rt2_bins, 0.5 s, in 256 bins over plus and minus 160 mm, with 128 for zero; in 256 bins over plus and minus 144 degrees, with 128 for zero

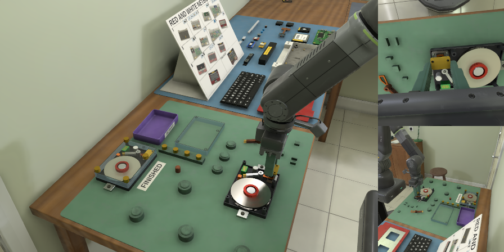R 400 -55 49, 0 0 -100, 0 100 0, 33. Base. Camera 320 574 616, 35 -73 -59, -91 -42 -2

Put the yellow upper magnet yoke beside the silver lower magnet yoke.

0 128 128 126 128 128 128 254 128 128 128
